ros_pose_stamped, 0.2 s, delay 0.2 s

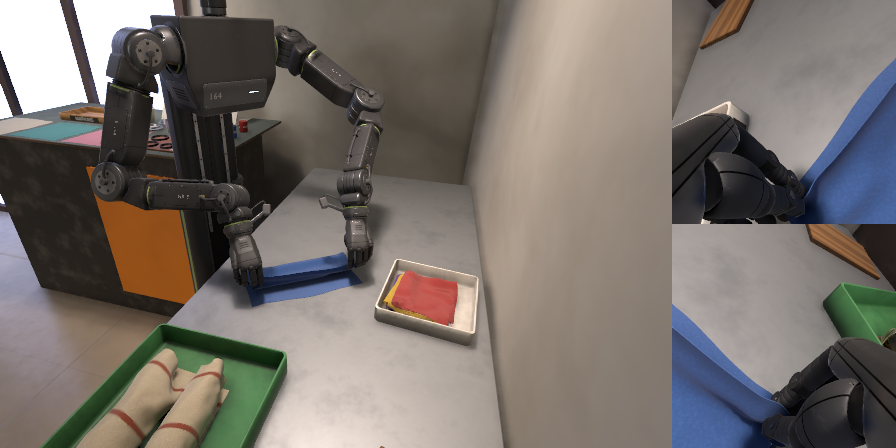R 435 -183 841, -4 11 -99, 92 -38 -7, 0, tips 14 37 104, 19 45 106, 4 39 105, -11 38 102, -23 40 92. L 543 29 843, -7 4 -100, -80 59 8, 0, tips 12 -37 105, 18 -44 106, 2 -38 106, -11 -38 102, -23 -39 92. Base. Camera 1059 -568 1383, -61 63 -48, 71 70 3
right_pose: {position: {x: 0.4350, y: -0.1834, z: 0.8410}, orientation: {x: -0.829, y: -0.556, z: -0.015, w: 0.055}}
right_gripper: {position: 0.0000}
right_thumb: {thumb_x: 0.0143, thumb_y: 0.0371, thumb_z: 0.1041}
right_index: {index_x: 0.0192, index_y: 0.0450, index_z: 0.1064}
right_middle: {middle_x: 0.0042, middle_y: 0.0387, middle_z: 0.1052}
right_ring: {ring_x: -0.0109, ring_y: 0.0381, ring_z: 0.1017}
right_little: {little_x: -0.0233, little_y: 0.0397, little_z: 0.0920}
left_pose: {position: {x: 0.5428, y: 0.0293, z: 0.8433}, orientation: {x: 0.450, y: -0.892, z: -0.034, w: 0.020}}
left_gripper: {position: 0.0000}
left_thumb: {thumb_x: 0.0124, thumb_y: -0.0372, thumb_z: 0.1052}
left_index: {index_x: 0.0184, index_y: -0.0441, index_z: 0.1061}
left_middle: {middle_x: 0.0022, middle_y: -0.0381, middle_z: 0.1056}
left_ring: {ring_x: -0.0106, ring_y: -0.0380, ring_z: 0.1024}
left_little: {little_x: -0.0226, little_y: -0.0393, little_z: 0.0918}
base: {forward: 0.0000, left: 0.0000, turn_left: 0.000}

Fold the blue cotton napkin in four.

right_pose: {position: {x: 0.4422, y: -0.1881, z: 0.8284}, orientation: {x: -0.829, y: -0.554, z: 0.004, w: 0.081}}
right_thumb: {thumb_x: 0.0158, thumb_y: 0.0598, thumb_z: 0.0930}
right_index: {index_x: 0.0160, index_y: 0.0280, index_z: 0.0987}
right_middle: {middle_x: 0.0039, middle_y: 0.0324, middle_z: 0.1013}
right_ring: {ring_x: -0.0109, ring_y: 0.0386, ring_z: 0.1017}
right_little: {little_x: -0.0232, little_y: 0.0400, little_z: 0.0920}
left_pose: {position: {x: 0.5517, y: 0.0257, z: 0.8321}, orientation: {x: 0.453, y: -0.889, z: -0.062, w: 0.030}}
left_thumb: {thumb_x: 0.0154, thumb_y: -0.0643, thumb_z: 0.0929}
left_index: {index_x: 0.0158, index_y: -0.0260, index_z: 0.0982}
left_middle: {middle_x: 0.0040, middle_y: -0.0317, middle_z: 0.1019}
left_little: {little_x: -0.0231, little_y: -0.0401, little_z: 0.0918}
base: {forward: 0.0000, left: -0.0001, turn_left: 0.000}
